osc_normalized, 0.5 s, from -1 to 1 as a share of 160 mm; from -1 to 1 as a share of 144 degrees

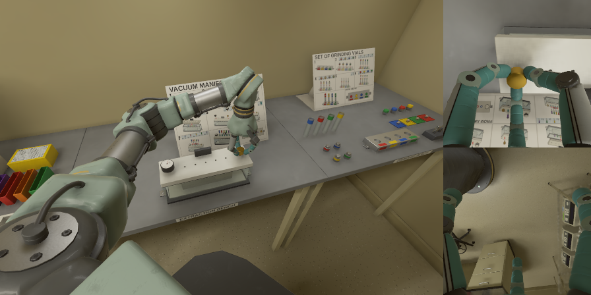R 333 -430 442, 0 0 -100, 14 -99 0, 142, tips 0 -84 145, 73 42 146, -72 42 146. L 538 284 143, 0 0 -100, -99 12 0, 20, tips 0 18 146, 17 -8 146, -15 -9 146. Base. Head 35 42. Camera 93 48 613, 60 43 -68, 58 -82 0

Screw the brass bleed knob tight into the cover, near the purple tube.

[0.000, -0.004, -0.001, 0.000, 0.000, 0.000, -1.00, 0.000, 0.000, 0.000, 0.000, 0.000, 0.000, 0.000, 0.000, 0.000, -0.003, -0.001, 0.000, 0.001, 0.001, -0.415, 0.91, 0.000, 0.000, 0.000, 0.013, 0.008, 0.009, 0.009, -0.010, -0.003, 0.000, 0.000, 0.000, 0.000, 0.000]
